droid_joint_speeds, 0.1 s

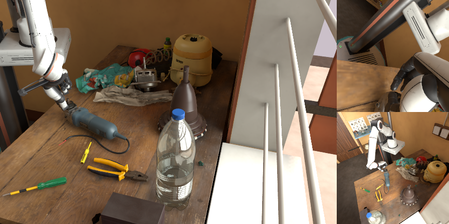R joints 74 42 97 -23 98 131, 202 -401 825, 25 13 -96, -44 90 1, 0, tips 24 53 155, 26 80 157, 8 62 105, -14 57 94, -30 55 84. Torso joints 534. Base. Camera 442 -1478 1511, 14 81 -56, 99 -15 3

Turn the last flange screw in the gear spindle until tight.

[0.06, 0.00, 0.02, 0.12, -0.03, 0.12, 1.00, 0.001, 0.026, 0.000, 0.000, -0.028, 0.001, 0.000, 0.000, 0.000, 0.000, 0.000, 0.000, 0.000, 0.000, 0.000, 0.000, 0.000, 0.000, 0.00]
